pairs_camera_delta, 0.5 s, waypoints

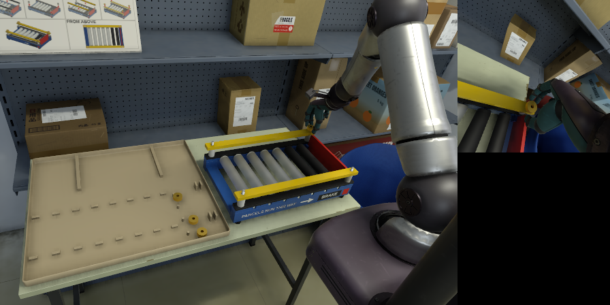R 298 -92 1166, -12 80 58, -14 -60 79, 34, tips 15 23 124, 23 72 126, 6 72 125, -10 41 63, -22 39 57. Base. Camera 710, 13 -80 -59

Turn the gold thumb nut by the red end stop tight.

position x=+1 y=-3 z=+2 rotation rx=+9.3 ry=-54.7 rz=-40.1 grip=+1 thumb thumb_x=+0 thumb_y=+0 thumb_z=+0 index index_x=+0 index_y=+0 index_z=+0 middle middle_x=+0 middle_y=+1 middle_z=+0 ring ring_x=+0 ring_y=+0 ring_z=+3 little little_x=+0 little_y=+0 little_z=+2 | base forward=+0 left=+0 turn_left=+0.0
